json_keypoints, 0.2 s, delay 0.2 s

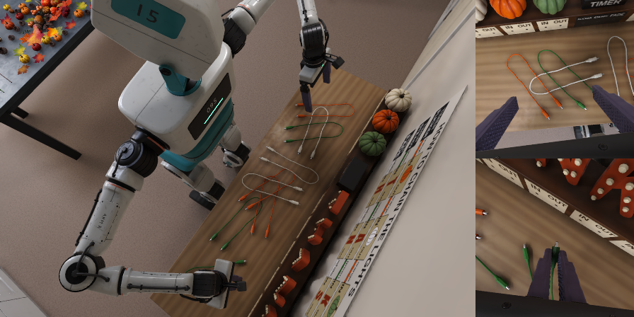R 452 -395 90, 25 9 -96, 35 -94 1, 12. L 368 310 218, 26 0 -97, 0 -100 0, 128. Base. Camera 482 -269 1123, -24 23 -94, 84 53 -9
{"right": {"points": [422.0, -405.1, 205.7, 446.3, -379.9, 89.8, 457.3, -409.5, 90.0]}, "left": {"points": [336.5, 309.8, 333.9, 367.3, 235.5, 218.1, 367.9, 383.5, 217.9]}, "base": [0.0, 0.0, 0.000]}

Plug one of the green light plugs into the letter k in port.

{"right": {"points": [438.0, -402.8, 172.7, 470.0, -394.7, 56.9, 469.2, -414.7, 57.0]}, "left": {"points": [336.6, 309.6, 333.9, 367.4, 235.4, 218.1, 368.0, 383.4, 217.9]}, "base": [-0.2, 0.0, 0.000]}
